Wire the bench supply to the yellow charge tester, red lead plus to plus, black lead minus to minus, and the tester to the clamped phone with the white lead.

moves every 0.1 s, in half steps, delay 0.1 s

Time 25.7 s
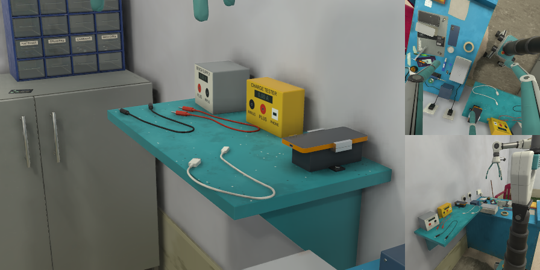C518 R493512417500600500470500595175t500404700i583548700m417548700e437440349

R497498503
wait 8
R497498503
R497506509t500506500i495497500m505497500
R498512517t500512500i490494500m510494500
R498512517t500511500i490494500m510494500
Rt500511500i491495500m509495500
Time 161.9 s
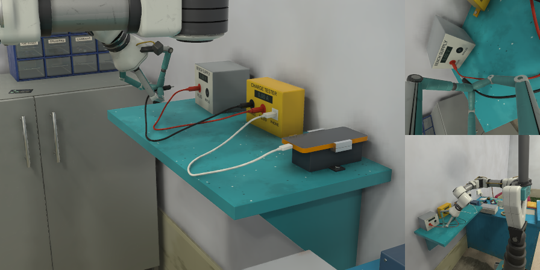C518 R480580579546571554433567469001t500495664i506502668m492502667e496518468

R530506506508544497500
R530508506508542497500e480512542
R530508506507538495500
R530510509507530495500
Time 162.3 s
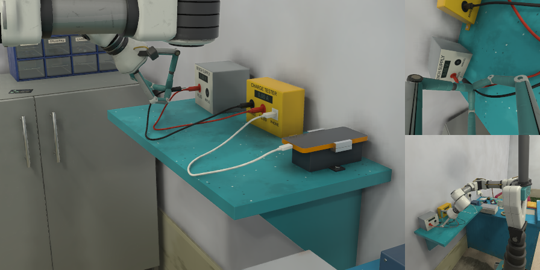C518 R485581579558568545428569487001t500495664i506502668m492502667e494520473

R530512509504522496500
R530512509
R527510509501506499500
R519508506
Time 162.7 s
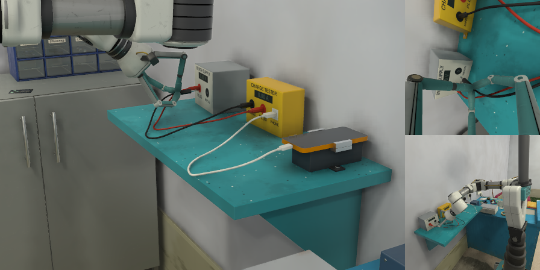C518 R492583580565566538429570500000t500495664i506502668m492502667e492522477

hold
hold
R499498501
hold
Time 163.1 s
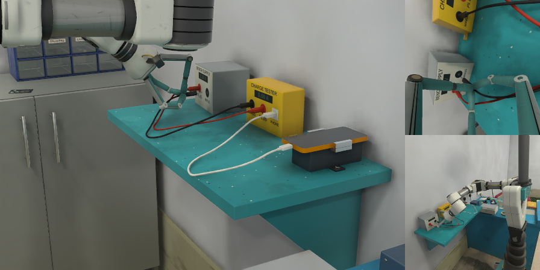C518 R494584580565565538429571501000t500495664i506502668m492502667e492522477

hold
R502498504500500503500
R507498507499500504500
R510500507497500506500
R512500505499500504500
R509500505
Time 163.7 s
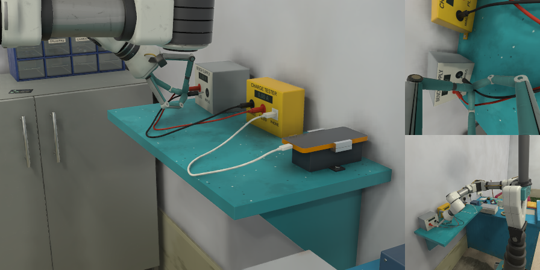C518 R495584581564567537427569500000t500495663i506502668m492502667e492522477

R507498504
R509498505
R512498505
hold
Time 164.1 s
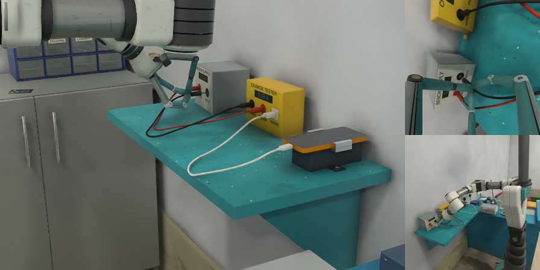C518 R497584582563568537427568500000t500495663i506502668m492502667e492522476

hold
hold
R507498504
R517498508
R524498509
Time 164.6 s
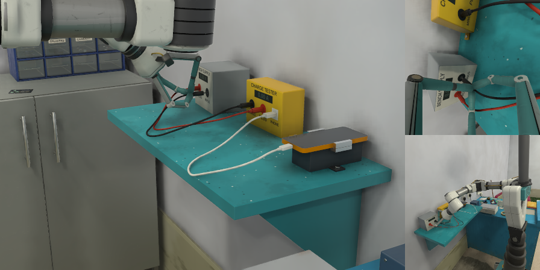C518 R498584582563568538427568500000t500495663i506502668m492503667e493523476

R526498510m511496494
R522498509
hold
Rt500502500m510495495
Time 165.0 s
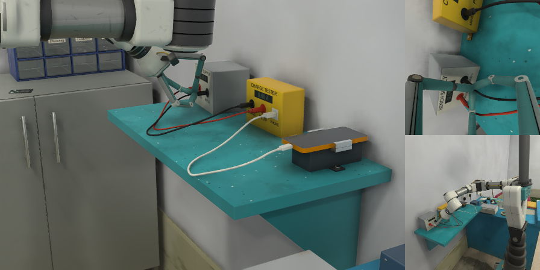C518 R501584583563568538427568500000t500496663i507503667m492504666e493523476

R510500504
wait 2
R504500501
R497500500
R494500497
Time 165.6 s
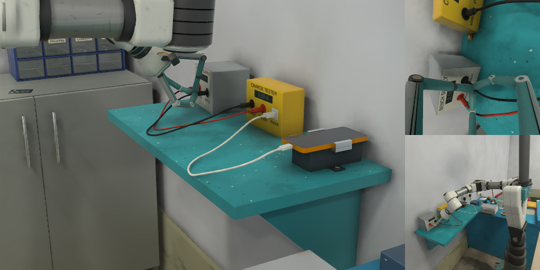C518 R501584583563567538427568500000t500497663i507503668m492504667e493523476

R491500497499500501500
hold
hold
hold
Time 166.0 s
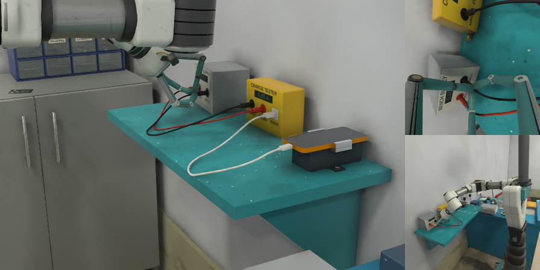C518 R501584583563568537427568500000t500495664i506502668m492503668e493523476

Rt500503499i488495493
Rt500500501i492498495m507498496
Rt500494502i501502497m500502498
Rt500490503i506506499m495505500
Rt500491503i507507500m494505500
Rt500493503
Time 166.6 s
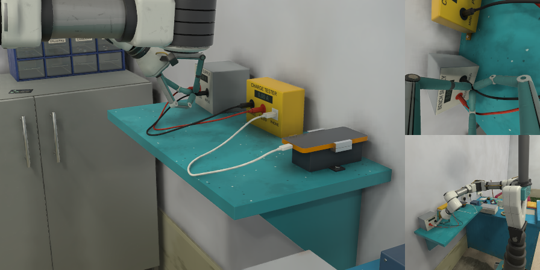C518 R500584583563568537426568500011t500488666i510506667m489506667e493523476

R497496500t500497501
R493488499t500494500i506503500m495503500
R487476496
R480458495
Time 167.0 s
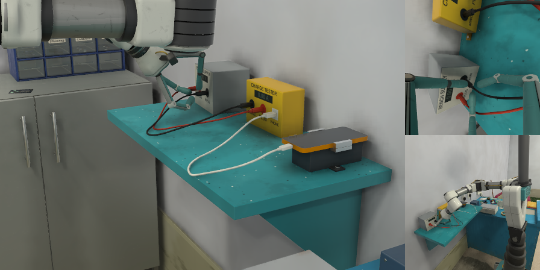C518 R499583582563568537427568500028t500479668i518511667m483510667e493522476

R471442493i501500500
R463426490e500456506
R457418487
R457418487
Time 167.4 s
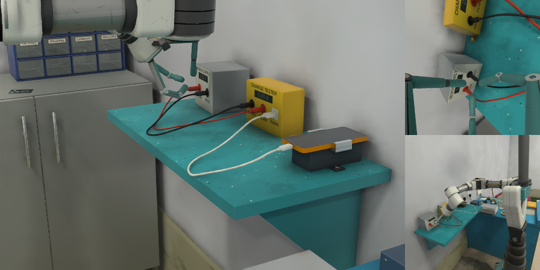C518 R495573581563568538427568500030t500479668i519511667m482510667e493518476

R461428489
R468444490
R477460492
R486476495
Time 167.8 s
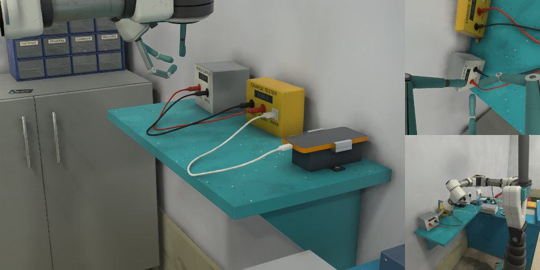C518 R489562579563568538426568500030t500479668i519511667m482510667e492510477

R493488499
hold
hold
hold
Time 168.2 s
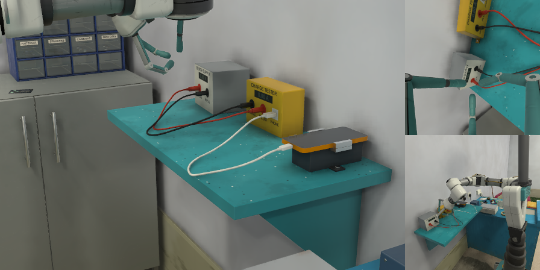C518 R488560578563568537427568500030t500479668i519511667m482510667e492509477

hold
hold
hold
hold
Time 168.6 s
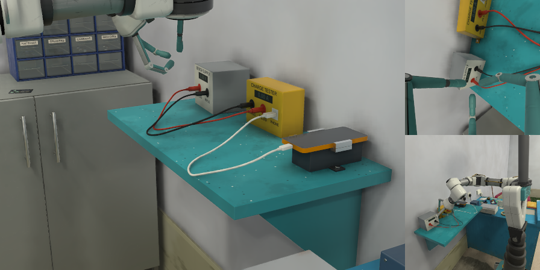C518 R488560579563568537427568500030t500479668i519511667m482510667e492509477

hold
hold
hold
hold
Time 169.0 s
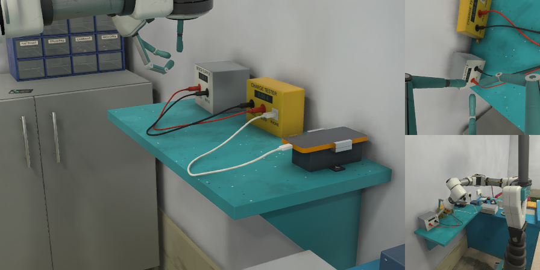C518 R488560579563568537427568500030t500479668i519511667m482510667e492509477

done
